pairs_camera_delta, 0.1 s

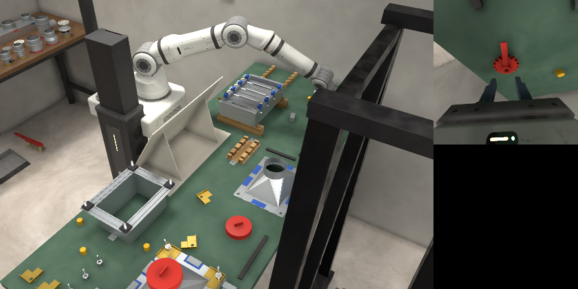R 495 -152 1721, 40 46 79, -63 -49 60, 40. Base. Camera 1051, -1 -77 -64

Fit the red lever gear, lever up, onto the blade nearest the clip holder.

position x=-1 y=+4 z=+6 | base forward=+0 left=+0 turn_left=+0.0
